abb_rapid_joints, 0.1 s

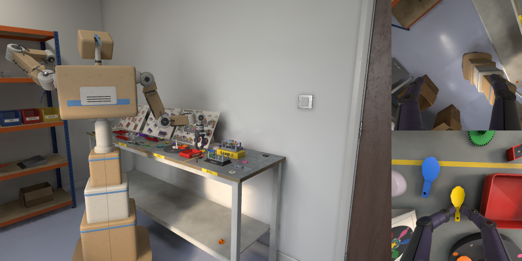R joints 1 14 81 84 11 -98 148, 61 -646 19, 0 0 -100, -49 87 0, 5, tips 0 -9 145, 0 12 146. L joints 142 47 -124 114 -84 33 -122, 335 350 380, 0 0 -100, 0 -100 0, 126, tips 0 75 146, 0 -74 147. Torso joints 626. Base. Camera -1648 -141 501, 95 -26 -19, -27 -96 -1
T_ROB_R: MoveAbsJ [1.1,14.0,80.6,84.4,11.3,-98.3,148.4], vmax, fine, tool0;
T_ROB_R: g_MoveTo 4.8;
T_ROB_R: Set_thumb [0.0,-9.3,145.5];
T_ROB_R: Set_index [0.0,12.0,146.0];
T_ROB_L: MoveAbsJ [141.9,47.3,-123.8,113.8,-83.8,32.7,-122.1], vmax, fine, tool0;
T_ROB_L: g_MoveTo 126.1;
T_ROB_L: Set_thumb [0.0,74.6,146.0];
T_ROB_L: Set_index [0.0,-74.0,146.6];
Set_torso [625.7];
Set_base [0.0,0.0,0.0];

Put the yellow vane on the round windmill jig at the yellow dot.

T_ROB_R: MoveAbsJ [0.2,14.3,79.7,88.6,11.9,-102.5,148.8], vmax, fine, tool0;
T_ROB_R: g_MoveTo 0.0;
T_ROB_R: Set_thumb [0.0,0.3,140.5];
T_ROB_R: Set_index [0.0,-2.6,139.3];
